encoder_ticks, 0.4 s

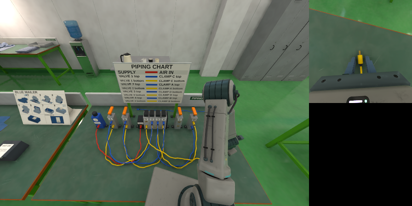R joints -9 49 -38 132 -41 -20 81, 441 -225 16, 26 -33 -91, -80 -60 -1, 29. Torso joints 598. Base. Camera 3 173 764, 70 20 -69, 27 -96 0
1948,2609,1614,3550,1583,1823,2973,29,598,0,0,2048

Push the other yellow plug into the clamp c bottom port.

1946,2617,1616,3546,1587,1828,2973,0,598,0,0,2048
